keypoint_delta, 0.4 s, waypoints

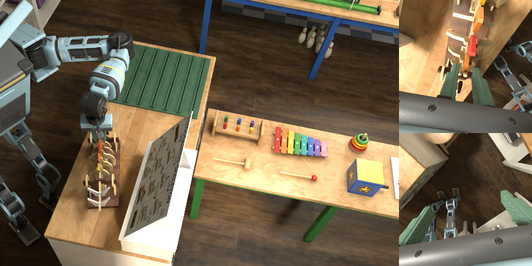R -614 1194 479, 0 100 0, -64 0 -77, 110. L -261 1329 910, 0 100 1, -100 0 -9, 22. Base. Camera 1567, 8 81 58, 100 -9 0

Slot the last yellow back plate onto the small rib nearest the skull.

R500500500 L501482530501499501501499501 B500500500
